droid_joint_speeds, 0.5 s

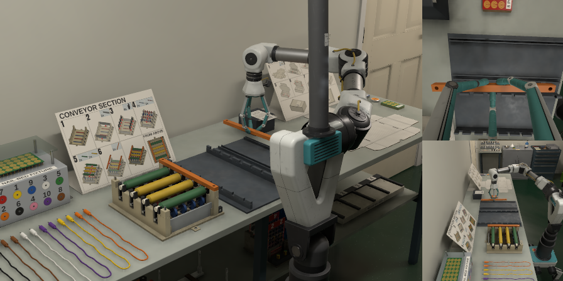R joints 122 56 -116 82 -76 88 50, 589 -345 134, 0 0 -100, -88 47 0, 23, tips 0 -17 199, 15 8 199, -16 10 200. Torso joints 274. Base. Camera -959 1253 1033, 69 -61 -39, -66 -75 1

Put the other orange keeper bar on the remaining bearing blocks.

[-0.03, -0.39, 0.07, 0.22, 0.11, -0.11, 0.60, 0.96, 0.000, 0.000, 0.000, 0.000, 0.000, 0.000, 0.000, 0.000, 0.000, -0.003, 0.000, 0.000, 0.000]
